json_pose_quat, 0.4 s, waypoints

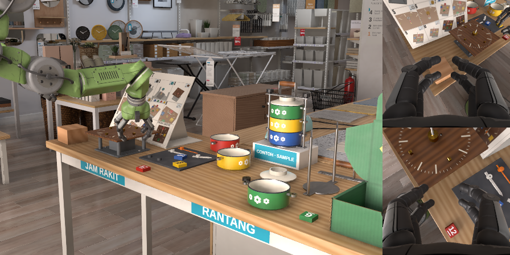R 530 -211 98, 36 38 -85, 72 -69 -1, 59, tips 18 -42 147, 18 33 147, -18 34 147, -18 -34 147. L 559 205 197, 53 -59 -62, -74 -67 0, 21, tips 18 18 147, 18 -18 147, -18 -18 147, -18 18 147. Base. Camera -661 -1199 462, 82 52 -22, 54 -84 0
{"right": {"position": [0.530, -0.211, 0.098], "rotation": [0.110, -0.886, -0.376, -0.249], "gripper": 0.059, "thumb": [0.018, -0.042, 0.147], "index": [0.018, 0.033, 0.147], "middle": [-0.018, 0.034, 0.147], "ring": [-0.018, -0.034, 0.147]}, "left": {"position": [0.559, 0.205, 0.197], "rotation": [0.179, 0.821, -0.365, 0.400], "gripper": 0.021, "thumb": [0.018, 0.018, 0.147], "index": [0.018, -0.018, 0.147], "middle": [-0.018, -0.018, 0.147], "ring": [-0.018, 0.018, 0.147]}, "base": [0.000, 0.000, 0.000]}

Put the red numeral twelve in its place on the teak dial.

{"right": {"position": [0.490, -0.264, 0.081], "rotation": [0.210, -0.774, -0.511, -0.309], "gripper": 0.033, "thumb": [0.018, -0.031, 0.146], "index": [0.018, 0.022, 0.145], "middle": [-0.018, 0.024, 0.145], "ring": [-0.018, -0.022, 0.145]}, "left": {"rotation": [0.179, 0.822, -0.365, 0.399], "thumb": [0.019, 0.018, 0.146], "index": [0.018, -0.019, 0.146], "middle": [-0.018, -0.019, 0.146], "ring": [-0.018, 0.018, 0.146]}}
